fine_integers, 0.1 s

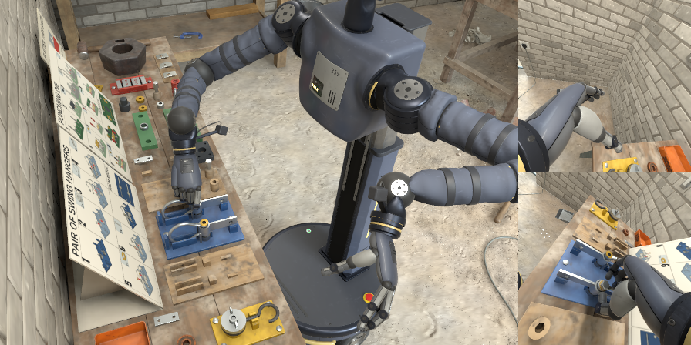R 501 -39 57, 0 -2 -100, 38 92 -1, 17, tips 16 25 107, 17 70 108, 6 44 67, -10 41 59, -21 40 53. L 448 483 247, 78 -13 -61, -4 -99 15, 96, tips 15 12 123, 21 -106 124, 4 -106 125, -13 -107 122, -28 -104 102. Base. Camera 864 797 1025, -41 -60 -69, -84 54 3
50147,-3919,5741,6088,30759,-235,1651,1637,2520,10704,1688,6962,10827,637,4380,6725,-990,4092,5880,-2146,4048,5306,44763,48253,24721,26827,411,13042,9600,1503,1198,12309,2111,-10566,12424,400,-10620,12530,-1256,-10688,12155,-2816,-10437,10222,0,0,0

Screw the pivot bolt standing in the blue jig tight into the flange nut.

50186,-3670,5929,-29,31375,-98,1618,1657,2469,10695,1688,6862,10727,637,4380,7325,-990,4092,6180,-2157,3936,5769,44764,48296,24712,26823,415,13040,9600,1503,1197,12309,2111,-10566,12423,400,-10620,12530,-1256,-10688,12155,-2816,-10437,10222,18,-1,4
